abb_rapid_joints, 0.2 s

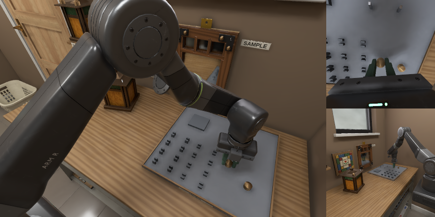R joints 29 62 62 0 55 -39, 576 -366 53, 0 0 -100, 17 -98 0, 24. Torso joints 521. Base. Camera 187 -341 596, 64 40 -66, 51 -86 -3
MoveAbsJ [29.3,62.5,62.3,-0.3,55.0,-39.1], vmax, fine, tool0;
g_MoveTo 23.8;
Set_torso [521.4];
Set_base [0.0,0.0,0.0];

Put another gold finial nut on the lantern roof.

MoveAbsJ [25.4,57.4,65.3,-0.3,57.2,-46.8], vmax, fine, tool0;
g_MoveTo 0.0;
